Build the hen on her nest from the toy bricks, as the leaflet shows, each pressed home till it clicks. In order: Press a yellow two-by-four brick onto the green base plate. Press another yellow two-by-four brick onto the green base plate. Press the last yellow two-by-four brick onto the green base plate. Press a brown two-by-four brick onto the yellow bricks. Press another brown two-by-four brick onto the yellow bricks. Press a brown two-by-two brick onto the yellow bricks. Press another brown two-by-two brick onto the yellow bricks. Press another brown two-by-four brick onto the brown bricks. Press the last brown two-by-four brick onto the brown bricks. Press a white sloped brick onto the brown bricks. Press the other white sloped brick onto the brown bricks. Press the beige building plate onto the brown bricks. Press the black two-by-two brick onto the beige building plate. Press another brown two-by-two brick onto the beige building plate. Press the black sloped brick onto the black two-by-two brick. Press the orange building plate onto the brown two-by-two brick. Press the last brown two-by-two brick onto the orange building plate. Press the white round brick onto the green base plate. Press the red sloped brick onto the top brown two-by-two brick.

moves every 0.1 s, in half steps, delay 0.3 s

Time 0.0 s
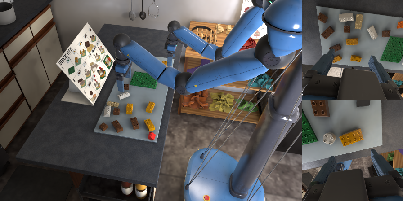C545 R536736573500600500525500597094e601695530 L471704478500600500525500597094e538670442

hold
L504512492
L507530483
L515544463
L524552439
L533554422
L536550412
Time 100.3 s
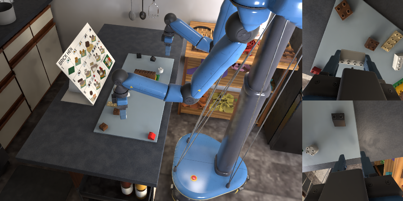C545 R532735593500600500519500598042e598699554 L470735466500600499474501597062e547692451

L525490572500464500500
L525488572500464500500
L525488574502464499500
L525488574502464499500
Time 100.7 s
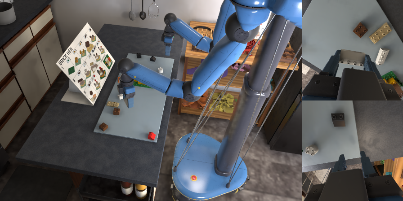C545 R531735593500600500519500598042e598699554 L476733482500600499449501586062e549693456

L525490574502466499500
L523490575500466500500
L525488574500464500500
L525488572502464499500
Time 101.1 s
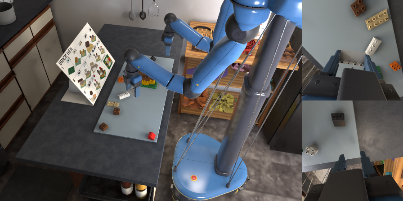C545 R532735593500600500519500598042e598699554 L481731496500600500430500572062e550692461

L525490572502464499500
L525490574500464500500
L525492574500464500500
L524498570502466499500
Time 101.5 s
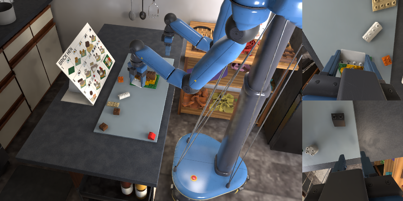C545 R532735593500600500519500598042e598699554 L487728512500600500413500550062e550691468

L523510566502468499500
L515518550500476500500
L507524521
L501524504502498501500
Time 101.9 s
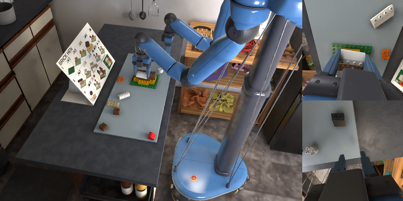C545 R532735593500600500519500598042e598699554 L493729529500600500403501523062e549688475

L499522498
L499514498
hold
hold
